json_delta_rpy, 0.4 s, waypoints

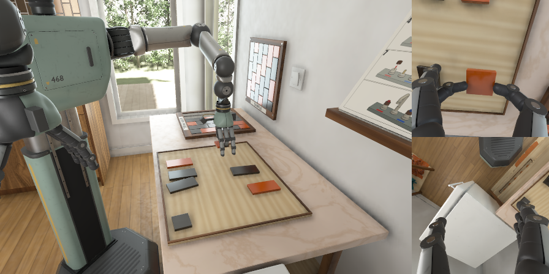R 469 -290 290, 0 0 -100, 0 100 0, 126, tips 0 -75 145, 23 74 147, 0 74 147, -23 74 147. L 477 358 68, 1 -1 -100, -70 71 -1, 42, tips 0 31 130, 23 -78 145, 0 -29 131, -23 -78 145. Base. Camera 860 -426 520, -46 77 -44, 86 51 0

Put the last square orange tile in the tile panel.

{"right": {"position": {"x": -0.3, "y": 0.5, "z": 0.2}}, "left": {"position": {"x": -49.3, "y": 138.8, "z": 0.1}, "rotation": {"roll": 0.3, "pitch": -0.4, "yaw": 0.0}, "grip": 0.22, "thumb": {"thumb_x": 0.0, "thumb_y": -10.6, "thumb_z": -4.3}, "index": {"index_x": 0.0, "index_y": -0.2, "index_z": -0.5}, "middle": {"middle_x": 0.0, "middle_y": 17.8, "middle_z": -8.0}, "ring": {"ring_x": 0.0, "ring_y": -0.8, "ring_z": -0.2}}, "base": {"forward": -0.1, "left": 0.2, "turn_left": 0.0}}
